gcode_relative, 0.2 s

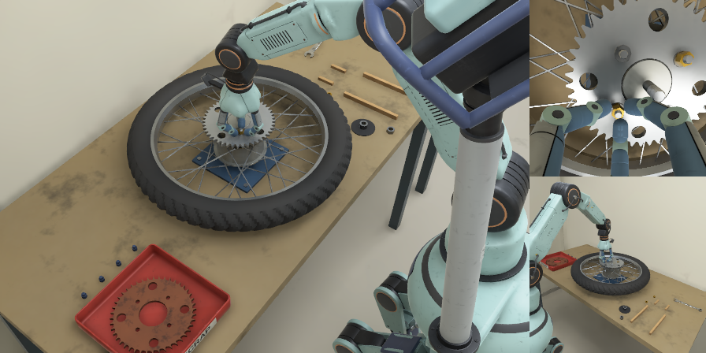R 517 83 144, 8 -6 -99, -36 -93 3, 17, tips 0 -16 146, 14 8 147, -12 11 145. Base. Camera -168 777 1083, 44 -49 -75, -76 -66 -1

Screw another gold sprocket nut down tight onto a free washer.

G91 G1 X-0.1 Y-0.3 Z18.2 A-0.1 B0.2 C0.2 S21.9
M100 (index) 1.0 0.5 0.0
